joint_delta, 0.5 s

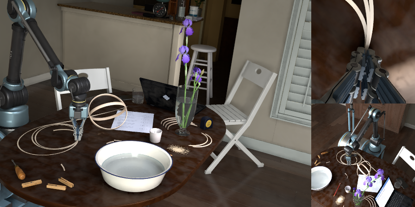R joints 101 13 130 1 90 49, 156 -542 769, 0 0 -100, 50 -86 0, 2. Camera -1164 -1561 1565, 85 40 -34, 45 -89 9

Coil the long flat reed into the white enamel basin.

R479470484503500380499
